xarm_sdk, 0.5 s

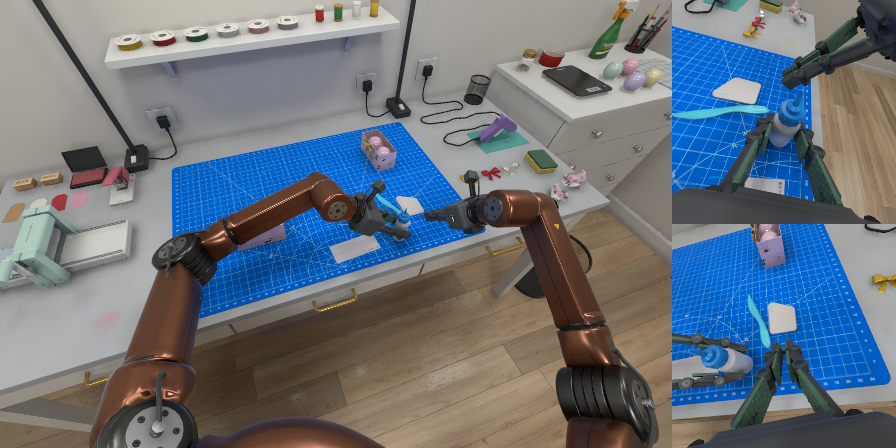R 842 32 821, 40 49 -77, 77 -63 0, 8. L 775 101 800, 51 -57 -64, -74 -67 0, 35. Camera 223 33 1488, 55 27 -79, 44 -90 0
right.set_servo_cartesian([841.8, 31.8, 820.7, 179.9, -39.3, 50.8])
right.set_gripper_position(46)
left.set_servo_cartesian([775.2, 101.5, 799.8, -179.7, -49.9, -48.2])
left.set_gripper_position(216)

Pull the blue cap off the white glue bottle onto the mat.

right.set_servo_cartesian([842.7, 30.5, 778.5, 179.8, -39.4, 50.8])
right.set_gripper_position(3)
left.set_gripper_position(185)
